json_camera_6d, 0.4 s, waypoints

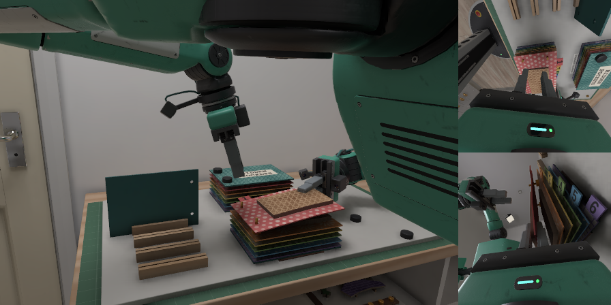R 165 90 720, -69 24 -68, 6 96 27, 11. L 16 29 628, 27 93 26, 0 -27 96, 28. Base. Camera 1211, 2 -97 -26
{"right": {"position": [0.165, 0.090, 0.720], "rotation": [-0.719, -0.149, 0.679, 0.059, 0.960, 0.273], "gripper": 0.011}, "left": {"position": [0.016, 0.029, 0.628], "rotation": [-0.963, 0.259, 0.069, -0.004, -0.271, 0.963], "gripper": 0.028}, "base": [0.000, 0.000, 0.000]}

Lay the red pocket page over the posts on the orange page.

{"right": {"position": [0.164, 0.091, 0.720], "rotation": [-0.718, -0.140, 0.681, 0.078, 0.957, 0.279], "gripper": 0.007}, "left": {"position": [-0.111, 0.005, 0.716], "rotation": [-0.973, 0.095, 0.212, 0.179, -0.273, 0.945], "gripper": 0.028}, "base": [0.000, 0.000, 0.000]}
